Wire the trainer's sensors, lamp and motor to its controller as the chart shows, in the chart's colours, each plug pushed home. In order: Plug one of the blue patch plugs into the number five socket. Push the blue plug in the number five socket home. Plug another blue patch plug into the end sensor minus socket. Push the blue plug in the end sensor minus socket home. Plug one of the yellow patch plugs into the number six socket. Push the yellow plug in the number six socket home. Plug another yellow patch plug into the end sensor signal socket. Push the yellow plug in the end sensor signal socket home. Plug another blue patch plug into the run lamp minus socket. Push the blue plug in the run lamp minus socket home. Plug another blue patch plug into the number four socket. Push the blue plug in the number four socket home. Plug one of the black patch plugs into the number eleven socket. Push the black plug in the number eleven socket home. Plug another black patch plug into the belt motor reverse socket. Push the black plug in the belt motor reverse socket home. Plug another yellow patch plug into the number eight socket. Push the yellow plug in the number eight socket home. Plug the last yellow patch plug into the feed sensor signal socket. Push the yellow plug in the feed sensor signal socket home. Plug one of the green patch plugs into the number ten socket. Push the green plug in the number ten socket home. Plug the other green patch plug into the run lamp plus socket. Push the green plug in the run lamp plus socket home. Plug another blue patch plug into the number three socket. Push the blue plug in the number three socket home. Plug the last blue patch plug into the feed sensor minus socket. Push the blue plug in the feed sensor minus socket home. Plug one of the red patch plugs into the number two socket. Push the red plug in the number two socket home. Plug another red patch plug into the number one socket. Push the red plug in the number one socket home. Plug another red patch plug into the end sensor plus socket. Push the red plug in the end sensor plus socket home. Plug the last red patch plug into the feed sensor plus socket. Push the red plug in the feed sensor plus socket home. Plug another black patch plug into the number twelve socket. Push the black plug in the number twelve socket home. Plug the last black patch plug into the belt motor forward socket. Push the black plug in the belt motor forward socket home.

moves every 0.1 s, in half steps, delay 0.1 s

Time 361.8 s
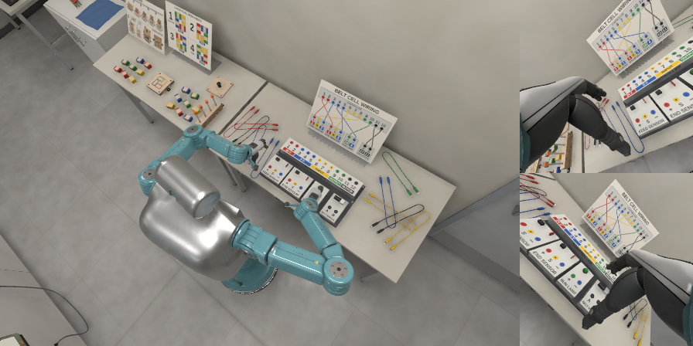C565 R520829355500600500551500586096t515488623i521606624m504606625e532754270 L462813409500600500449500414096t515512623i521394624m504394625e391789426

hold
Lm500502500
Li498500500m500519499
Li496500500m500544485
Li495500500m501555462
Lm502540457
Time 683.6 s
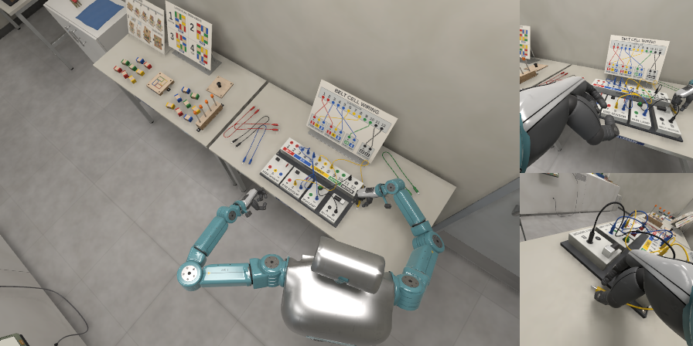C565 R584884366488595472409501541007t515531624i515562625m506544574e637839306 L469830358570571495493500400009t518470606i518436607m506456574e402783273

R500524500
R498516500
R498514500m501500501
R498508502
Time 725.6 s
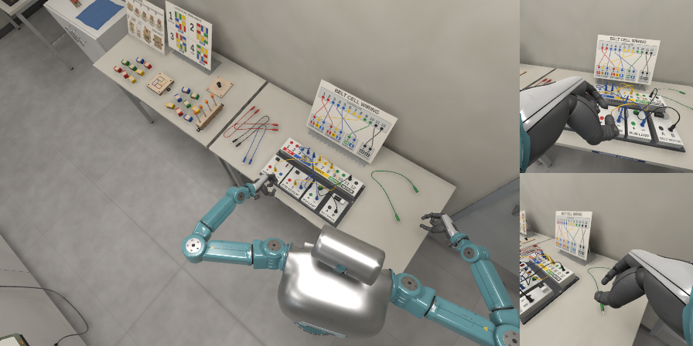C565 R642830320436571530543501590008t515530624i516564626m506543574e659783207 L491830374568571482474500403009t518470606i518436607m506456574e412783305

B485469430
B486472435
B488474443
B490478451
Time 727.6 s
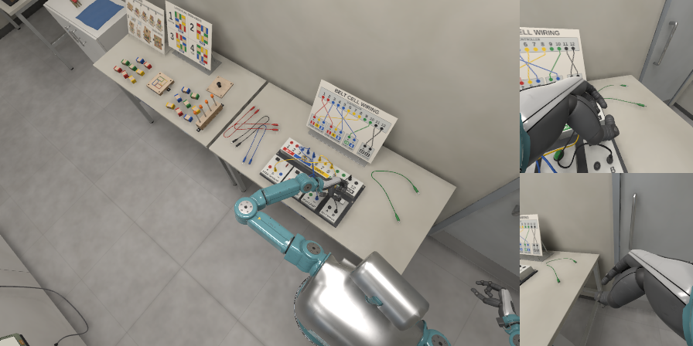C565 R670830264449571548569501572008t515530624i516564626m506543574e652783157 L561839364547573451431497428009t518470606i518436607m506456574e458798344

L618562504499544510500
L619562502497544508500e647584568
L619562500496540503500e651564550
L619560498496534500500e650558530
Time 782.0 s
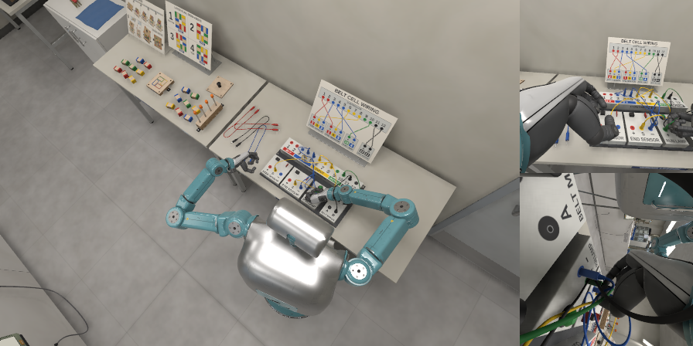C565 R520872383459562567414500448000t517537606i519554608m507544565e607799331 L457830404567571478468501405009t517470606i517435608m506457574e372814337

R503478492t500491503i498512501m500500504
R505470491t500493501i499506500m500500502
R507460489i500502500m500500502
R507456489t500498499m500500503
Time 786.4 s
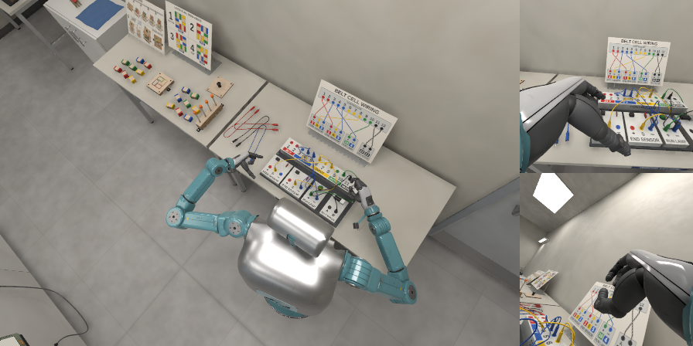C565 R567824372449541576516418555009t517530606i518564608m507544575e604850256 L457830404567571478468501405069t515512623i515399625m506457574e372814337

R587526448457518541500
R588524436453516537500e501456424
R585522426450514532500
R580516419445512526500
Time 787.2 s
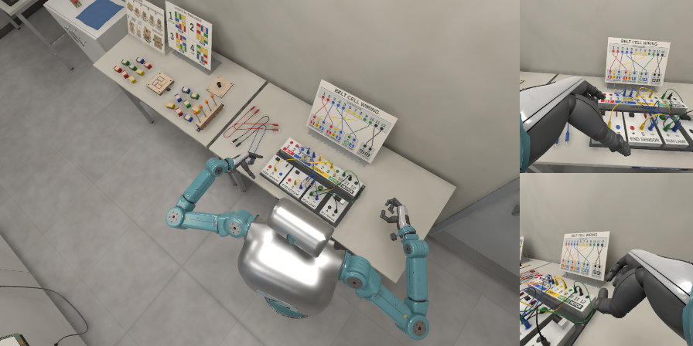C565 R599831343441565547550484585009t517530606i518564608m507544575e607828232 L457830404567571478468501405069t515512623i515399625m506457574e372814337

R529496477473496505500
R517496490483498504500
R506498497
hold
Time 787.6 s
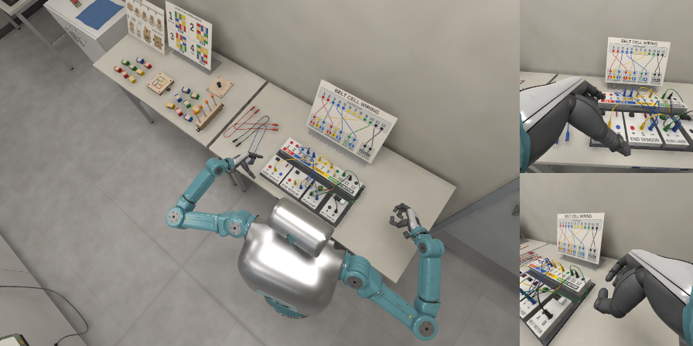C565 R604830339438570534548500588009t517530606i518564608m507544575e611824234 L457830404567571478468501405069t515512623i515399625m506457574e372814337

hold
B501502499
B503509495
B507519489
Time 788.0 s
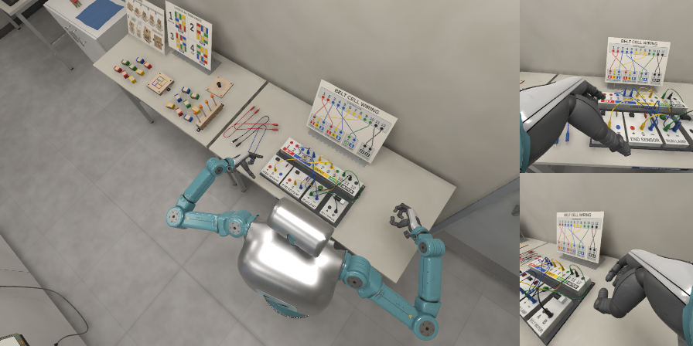C565 R604830339438570535549500587009t517530606i518564608m507544575e609824234 L457830405567571477467501406069t515512623i515399625m506457574e371814339

B511530483
B516540478
B519549473
B521555470
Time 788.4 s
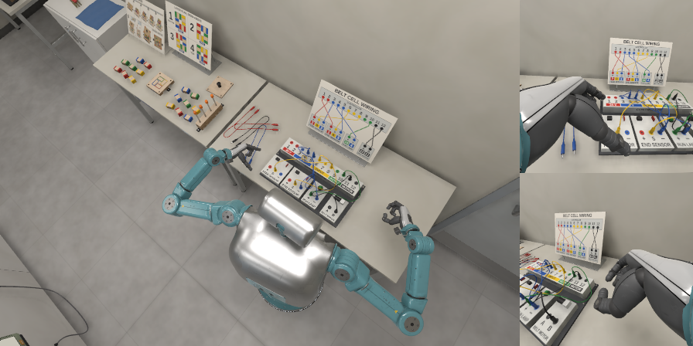C565 R594830344440570539555500584009t517530606i518564608m507544575e593824239 L452830420565571473461501408069t515512623i515399625m506457574e362814359

B522558468
B523559467
B523558467
B522554468
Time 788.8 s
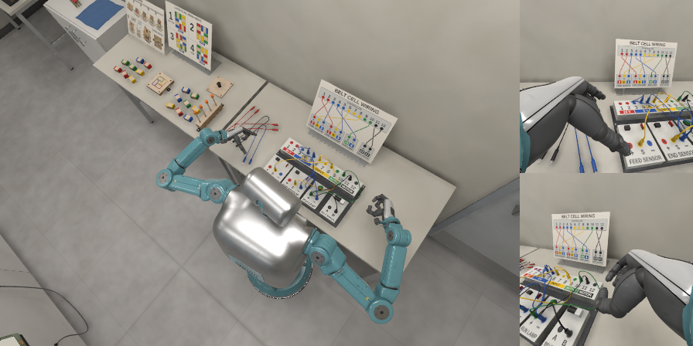C565 R580830354445570545563500578009t517530606i518564608m507544575e569824250 L446830444562571466452501412069t515512623i515399625m506457574e351814392

B520549471
B517542476
B513534481
B509524487
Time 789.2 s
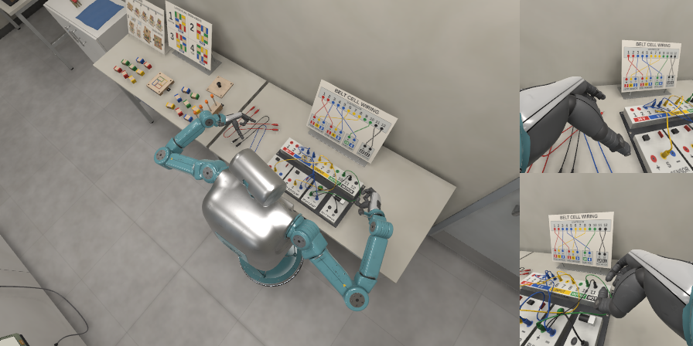C565 R572830361448570548568500573009t517530606i518564608m507544575e555824257 L445830460560571462446501416069t515512623i515399625m506457574e346814413

B504512493
hold
hold
hold
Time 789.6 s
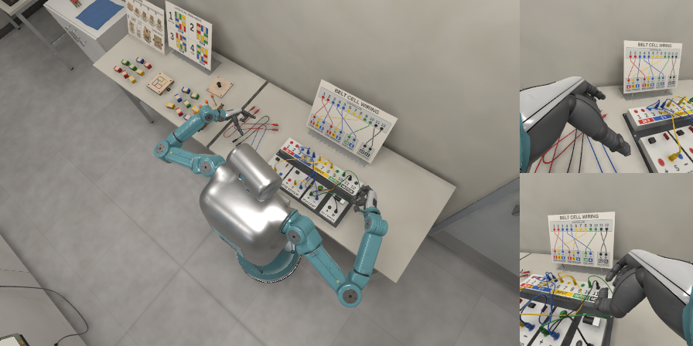C565 R570830363449570549570500572009t517530606i518564608m507544575e549824260 L445830464559571461444501417069t515512623i515399625m506457574e345814422

hold
hold
hold
hold
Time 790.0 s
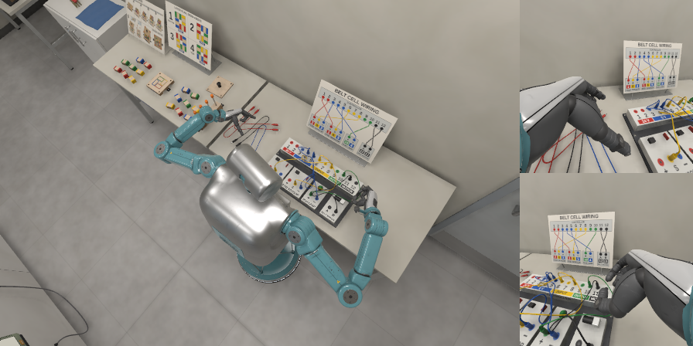C565 R570830363449570549569500572009t517530606i518564608m507544575e549824260 L444830464559571461444501417069t515512623i515399625m506457574e345814422

hold
hold
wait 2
L501522492496506498500t500492501i500502500
L500546486491512493500t500487501i500508500
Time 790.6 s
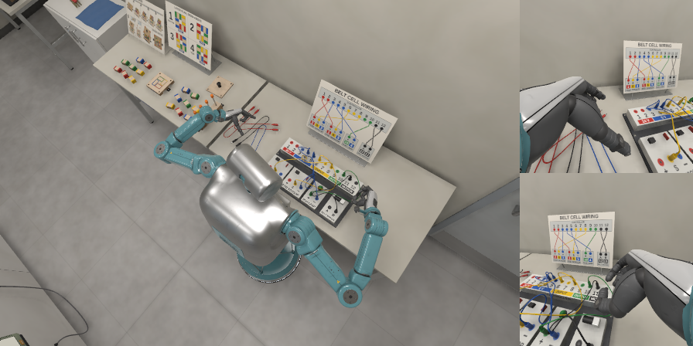C565 R570830363449570549569500572009t517530606i518564608m507544575e549824260 L444830464559571461444501417069t515512623i515399625m506457574e345814422

L500568482486514484500t500485501i500510500
L502582480484516478500t500487500
L504586480483520476500t500487500i500508499
L504582484484526478500t500487500i500511500
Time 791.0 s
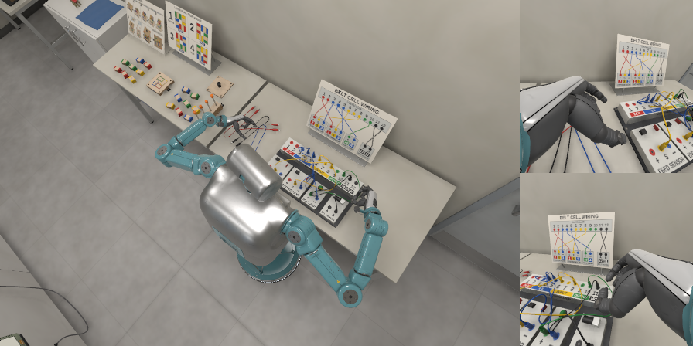C565 R570830363449570549569500572009t517530606i518564608m507544575e549824260 L445843460561561449436500423048t515496624i516410626m506457574e345819419

L505574491488538482500t500487500i500512500
L507564493490546485500t500490500i500512500
L506552497493550489500t500491500i500512500
L504544497497550494500t500492500i500512500
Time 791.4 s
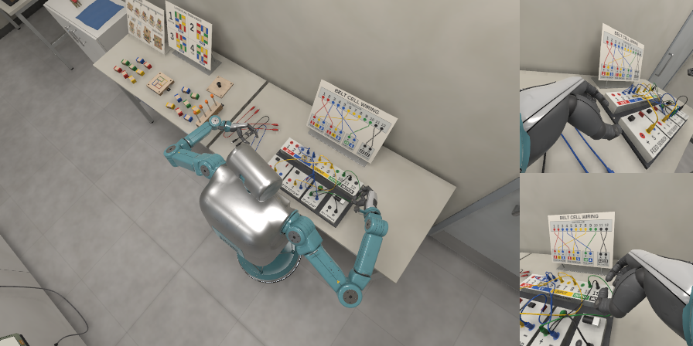C565 R570830363449570549569500572009t517530606i518564608m507544575e549824260 L446858457553546429419503442026t515481624i516423626m506457574e352829426

L504536497498552498500t500492500i500505500
L504534497498554502500t500497500i500505500
L506532497498556504500t500496500
L506532497499558506500t500495499i500507499
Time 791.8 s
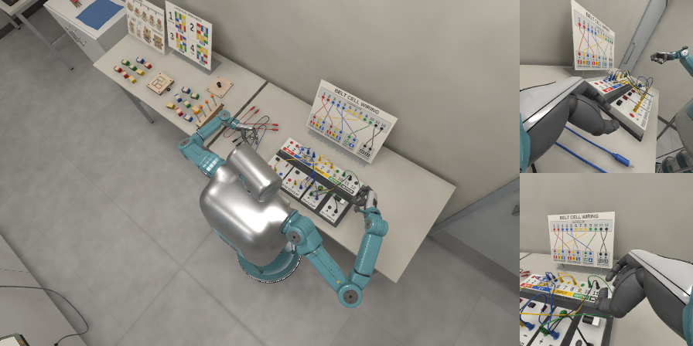C565 R570830363449570549569500572009t517530606i518564608m507544575e549824260 L445867455519542411402504481012t515472625i516434626m506457574e373838441

L505534495499558506500t500498500i500502500
L503538492497556506500e600508540
L503542488495550505500e588498537
L501542488497542506500e573492529
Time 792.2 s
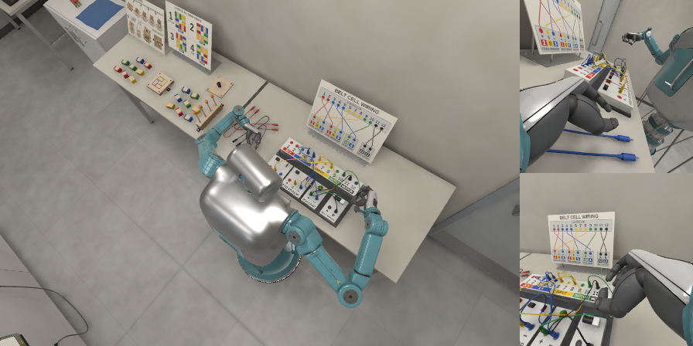C565 R570830363449570549569500572009t517530606i518564608m507544575e549824260 L445874454485540410401502517008t515470624i516437626m506457574e389841447

L499536490498528504500e552496516
L499526494498516502500e536498506
L498514496500508500500
hold
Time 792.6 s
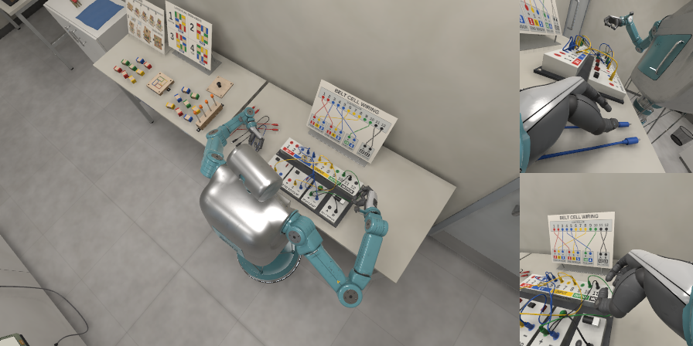C565 R570830363449570549569500572009t517530606i518564608m507544575e549824260 L444881452465537414407500538009t515470624i516437626m506457574e401840452

hold
hold
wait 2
L502500498
hold
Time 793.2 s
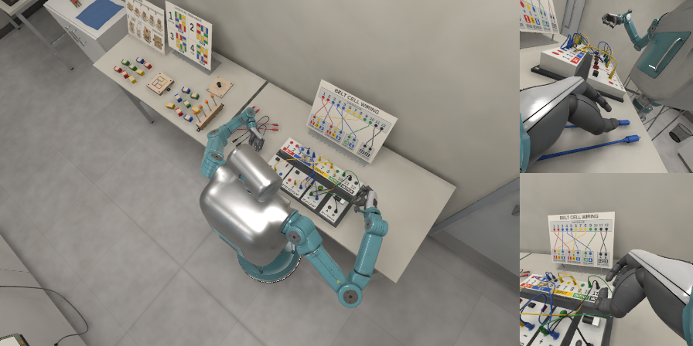C565 R570830363449570549569500572009t517530606i518564608m507544575e549824260 L444882452464538415408500539009t515470624i516437626m506457574e401840452

hold
hold
L491502477e468496496
L481506453500498500500e441496489
L476514445498496500500e438500482
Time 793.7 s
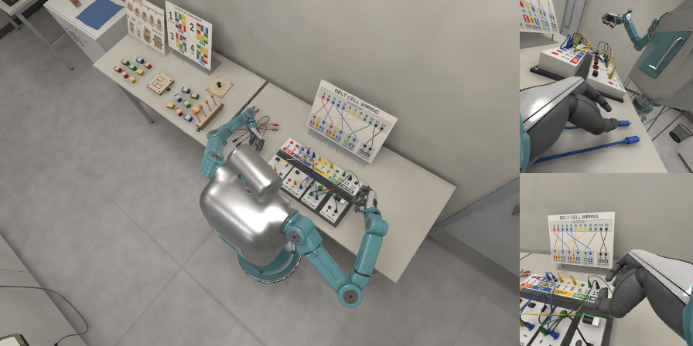C565 R570830363449570549569500572009t517530606i518564608m507544575e549824260 L443882449464538415408500539009t515470624i516437626m506457574e395840451

L481520453
L488524468
L492522483
L497518494
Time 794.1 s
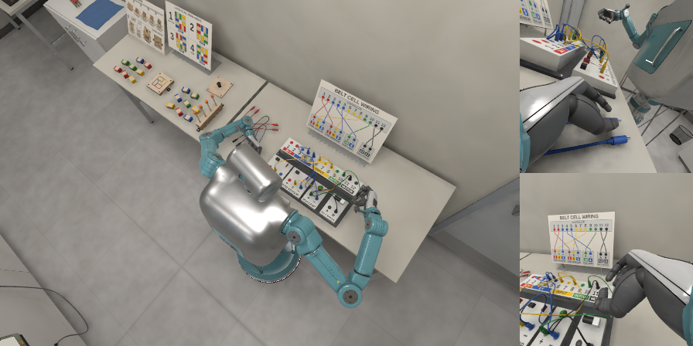C565 R570830363449570549569500572009t517530606i518564608m507544575e549824260 L440886440465537414407500538009t515470624i516437626m506457574e389841448

L498514498
hold
hold
Li499499500
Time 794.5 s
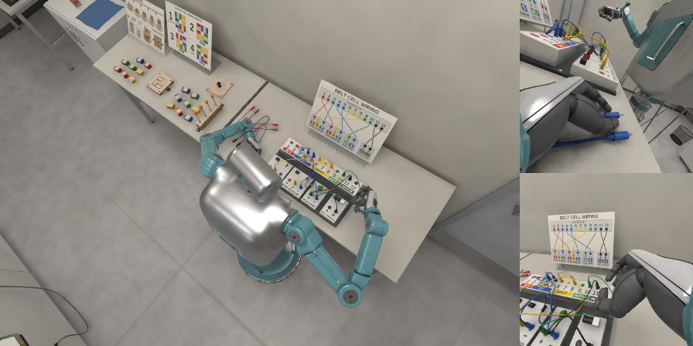C565 R570830363449570549569500572009t517530606i518564608m507544575e549824260 L440888440465537414407500538008t516470625i516437626m506457574e390842447

Lt498500500
hold
Lt499496500i500505500
Lt499495500
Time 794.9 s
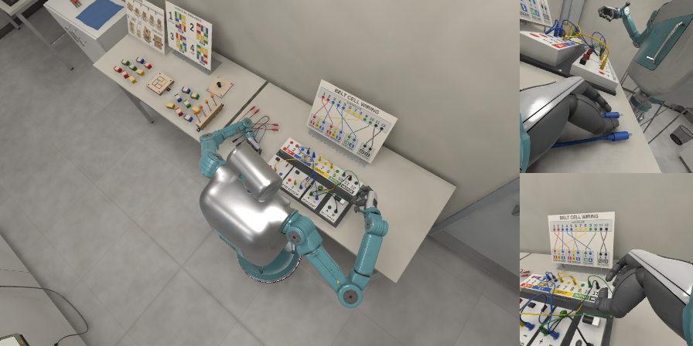C565 R570830363449570549569500572009t517530606i518564608m507544575e549824260 L440888440465537414407501538008t516470625i515437626m506457574e390842447

Lt499494500i501507500
Lt499494500i501507500
L500502500t499499499i501504499
Lt499493498i501508498
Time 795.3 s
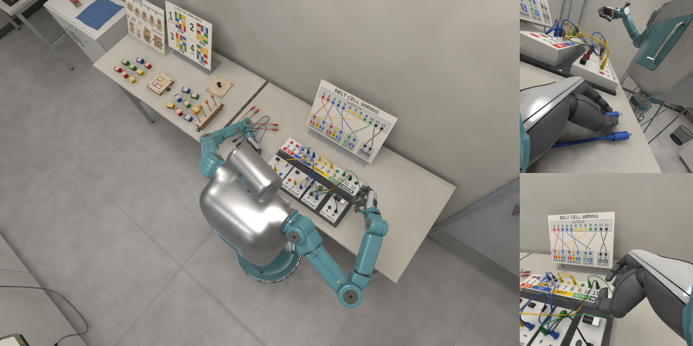C565 R570830363449570549569500572009t517530606i518564608m507544575e549824260 L440888440465537414407501538002t516466625i516442627m506457574e390842447

Lt499488497i501512496m500500497
Lt500485496i502514495
Lm500500497
Lm500500497
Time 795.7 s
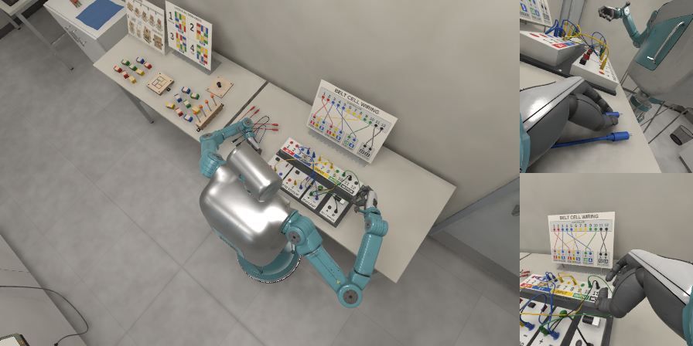C565 R570830363449570549569500572009t517530606i518564608m507544575e549824260 L440888440465537414407500538000t517465625i516443626m506456571e390842447

Lm500500497
Lm500500497
hold
Lm500500497
hold
L500486500502500500500t500483494i503516494m500500497
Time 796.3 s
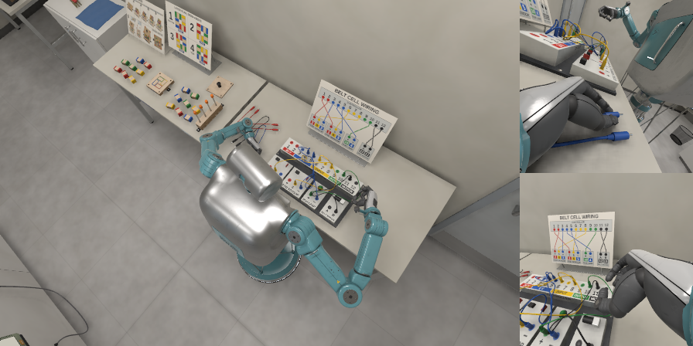C565 R570830363449570549569500572009t517530606i518564608m507544575e549824260 L440888440465537414407500538000t517465625i516443626m507456567e390842447

L502462500i503517494m500500497
L514436498510496499500t500485495i502515495
L533418492523494497500t500490497i500511496m500499498
L548404484533492492500i500511496
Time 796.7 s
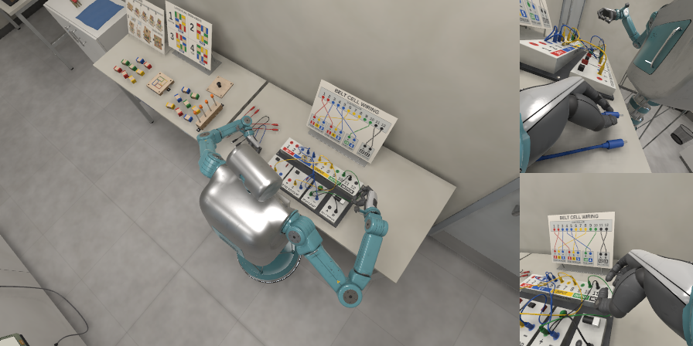C565 R570830363449570549569500572009t517530606i518564608m507544575e549824260 L441881439466540415407499537000t515464625i517443627m507456564e386839448

L557396475542488487500t502489497i502512496m500499500
L564398467548486486500t502487496i502514495
L569406466552484486500t502486496i502515495
L572418470552482486500t502484495i502516494e502458520
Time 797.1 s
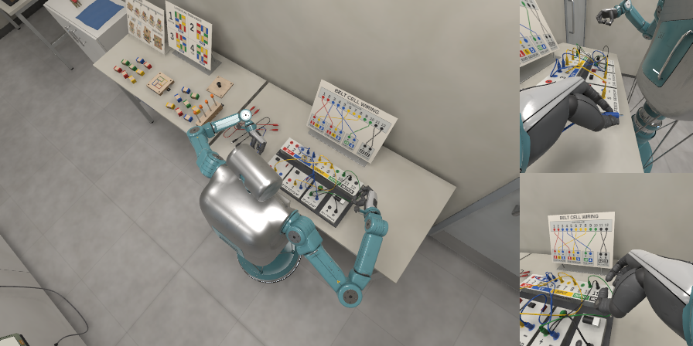C565 R570830363449570549569500572009t517530606i518564608m507544575e549824260 L453862435475566429405496529001t515465625i516443626m507455563e377828451

L576430475552482486500t502483494i503518493
L579446481554480488500
L580460489554478490500
L583476500551476492500
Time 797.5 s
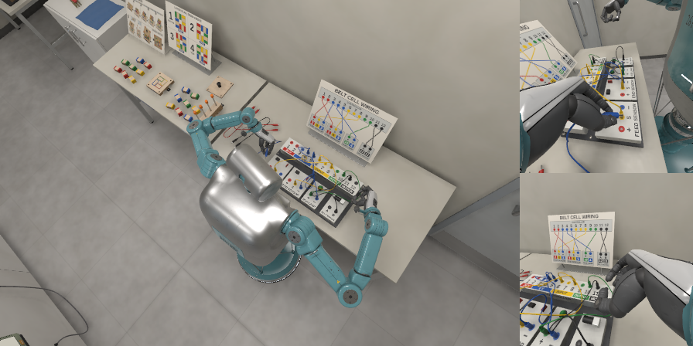C565 R570830363449570549569500572009t517530606i518564608m507544575e549824260 L471847431490592462401494513000t514464625i516443626m507455563e385822457

L586488508551476494500
L589504517553476498500
L594518523554474502500
L597534532552474506500
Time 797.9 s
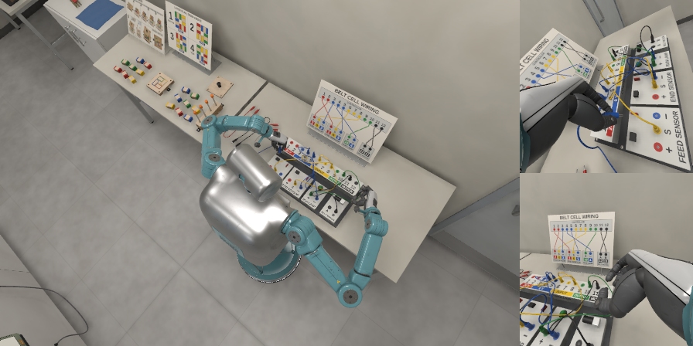C565 R570830363449570549569500572009t517530606i518564608m507544575e549824260 L489846435495600498400495494000t514464625i516443626m507455563e409824461

L598548538551474508500
L588560537549478508500
L575566531543482507500
L554562521536488506500
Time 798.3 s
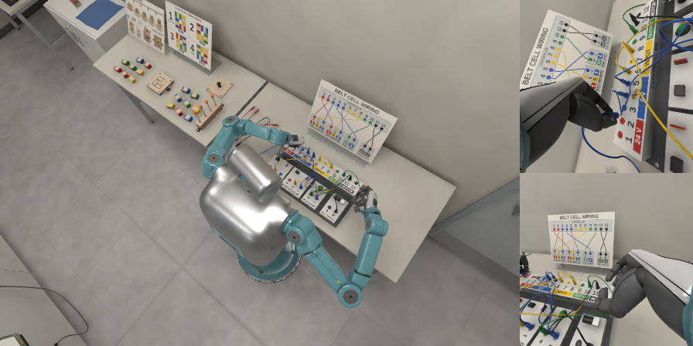C565 R570830363449570549569500572009t517530606i518564608m507544575e549824260 L508856444487594531403495475000t514464625i516443626m507455563e432826457

L533552512528492503500
L517536506518494502500
L506518503510498501500
Lt500487496i502513495m500500499
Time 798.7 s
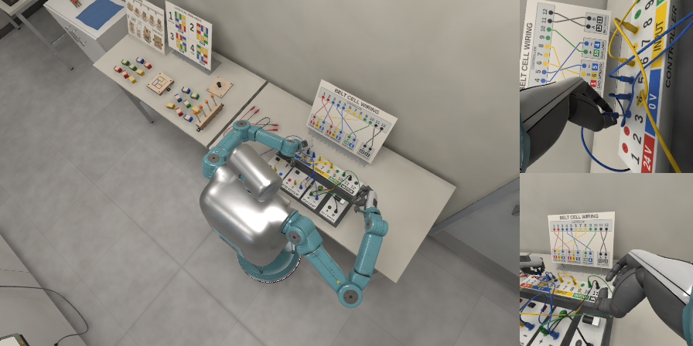C565 R570830363449570549569500572009t517530606i518564608m507544575e549824260 L515864446482588545405497468000t514464625i516443626m507455563e437829454

Lt500491498i502510497
Lm500500501
hold
Lt501490497i501510497
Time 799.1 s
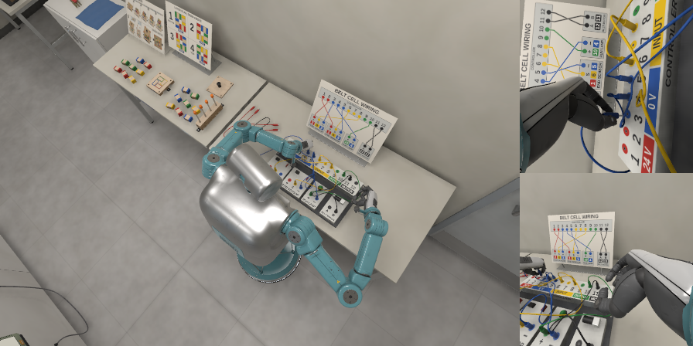C565 R570830363449570549569500572009t517530606i518564608m507544575e549824260 L515865447482587546405498469001t514465625i516443626m507455563e438829454

hold
hold
hold
hold
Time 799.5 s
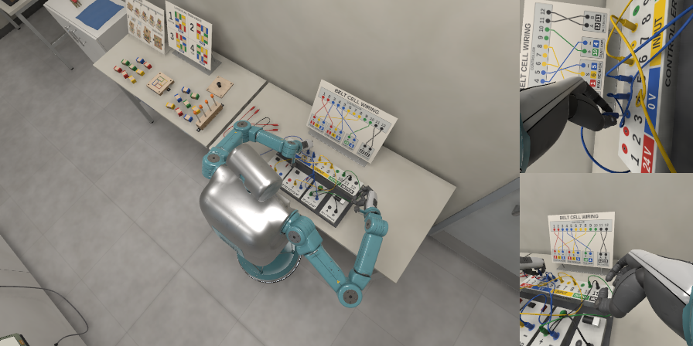C565 R570830363449570549569500572009t517530606i518564608m507544575e549824260 L515865447482587546405498469001t514465625i516443627m507455564e438829454

L500504500501482490500
L502508500502468482500
L502508498502476486500
L500508498500490496500
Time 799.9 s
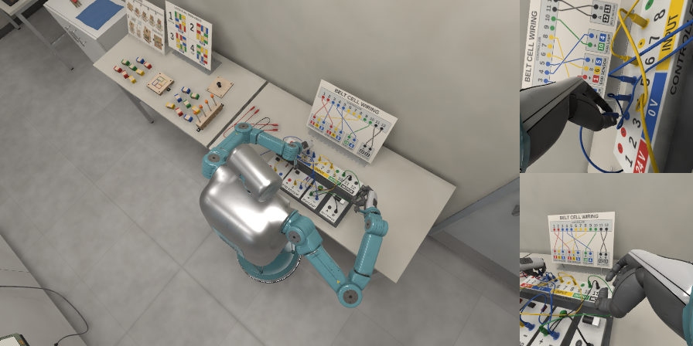C565 R570830363449570549569500572009t517530606i518564608m507544575e549824260 L515866447483588544410505456001t514465625i516443626m507455564e439831452

L498510500e502498502
L500510500
L500510500
L500508500
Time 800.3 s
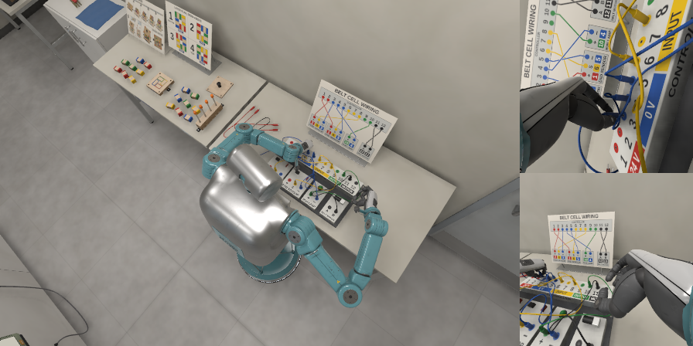C565 R570830363449570549569500572009t517530606i518564608m507544575e549824260 L515868446482588544411505454001t514465625i516443627m507455564e439832452

L500506500
hold
hold
hold
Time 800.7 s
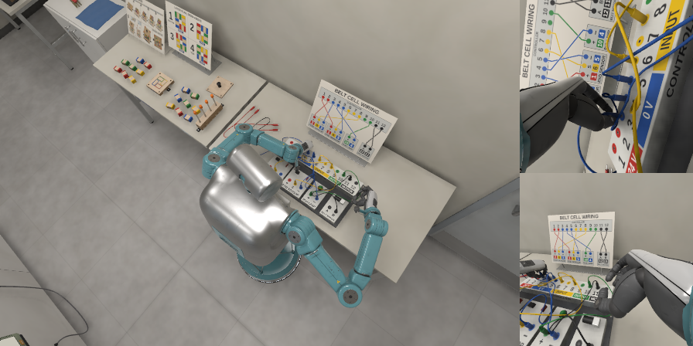C565 R570830363449570549569500572009t517530606i518564608m507544575e549824260 L515868446482588544411505454001t514465625i516443627m507455564e439833452

L498504500
L498506500
L498508500
L498510500t502489497i502512496
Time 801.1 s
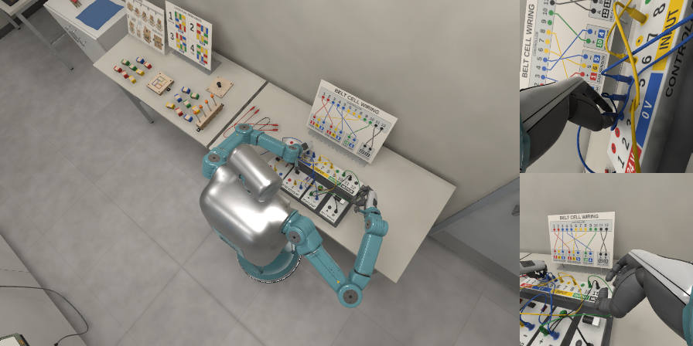C565 R570830363449570549569500572009t517530606i518564608m507544575e549824260 L515869446483588544411506454001t513465625i516443627m507455564e439833451

L498510502t503488496i503514495
L498510502t503486496i503515495m500500499
Lt503485495i502516494
Lt503483494i502517493
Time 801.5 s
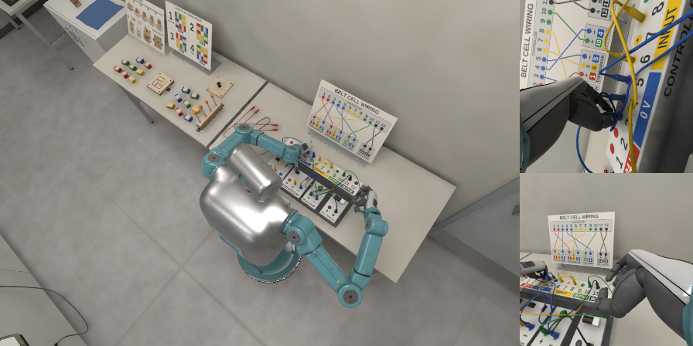C565 R570830363449570549569500572009t517530606i518564608m507544575e549824260 L515870446483588544411506454001t514464625i516443626m507455563e439833451

L498506500i503518493
hold
hold
hold
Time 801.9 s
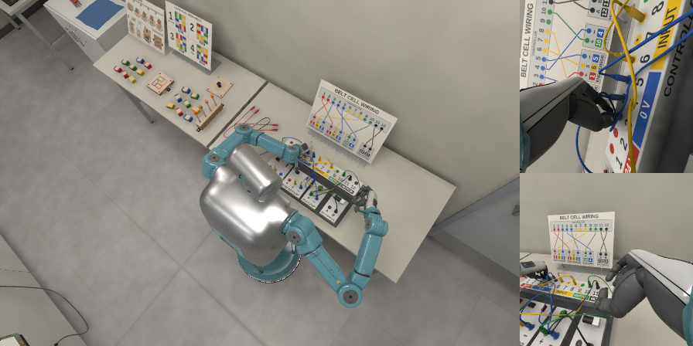C565 R570830363449570549569500572009t517530606i518564608m507544575e549824260 L515870447483588544411506454000t514464625i517443626m507455563e438833451

hold
Lt503485495i502516494m500500501
Lt502493498i500507497m500501505
Lt502503500i499497499m500502508
Lt501506500i498494499m500500506
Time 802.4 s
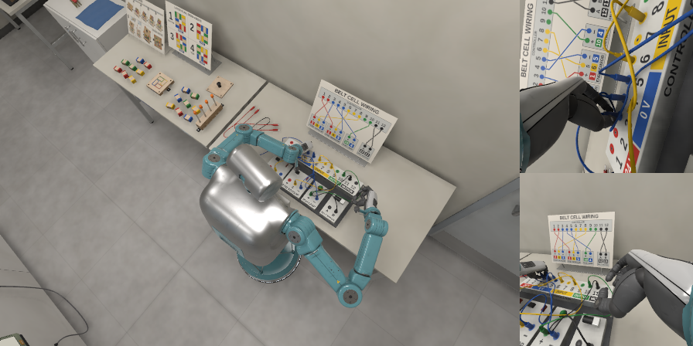C565 R570830363449570549569500572009t517530606i518564608m507544575e549824260 L515870446483588544411506454000t514464625i517442626m507456566e438833451

Lt502506499i499494499m500499504
Lt501505500i499494500m500500502
Lt500502500i499498500m499500502
Lm499500502
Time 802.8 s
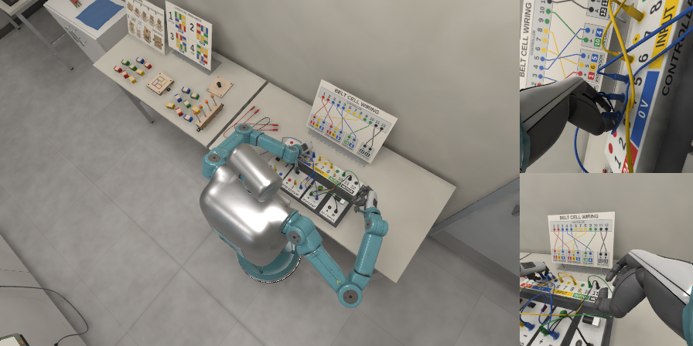C565 R570830363449570549569500572009t517530606i518564608m507544575e549824260 L515871446483588544411505454009t515470624i515436625m507456571e438834451

L500496500t500499500i500501500
L502492498
L502480496500500498500m500501501
L503468494
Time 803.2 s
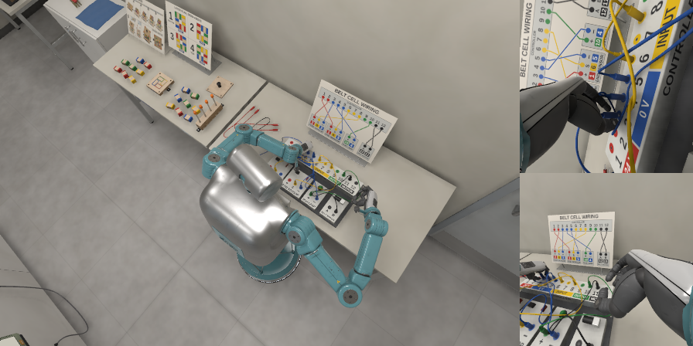C565 R570830363449570549569500572009t517530606i518564608m507544575e549824260 L515869446482588544411505454010t515470624i515436625m506456573e439833451

L503448494
L503426492504502502500
L501422494507506505500
L498436496511508505500e521460509
